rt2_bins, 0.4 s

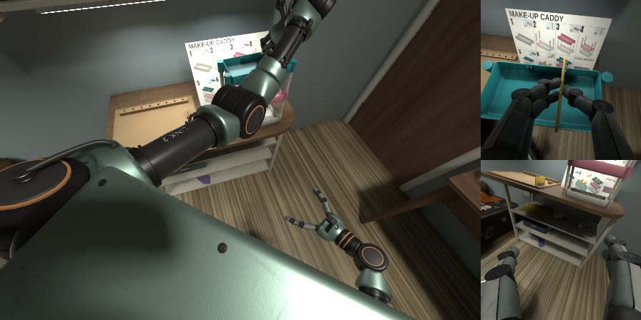R 387 -100 36, 46 82 -35, 89 -40 23, 126, tips 0 -75 146, 12 74 147, -12 74 147. L 759 222 349, 41 53 -74, 76 -65 -4, 0, tips 0 8 144, 12 -6 146, -12 -7 146. Base. Camera 115 28 677, 47 22 -86, 43 -90 0

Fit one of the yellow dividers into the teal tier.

0 128 128 128 128 128 128 0 128 128 128 128 128 128 128 128 128 129 128 124 127 128 128 255 128 128 128 128 128 128 128 128 128 128 128 128
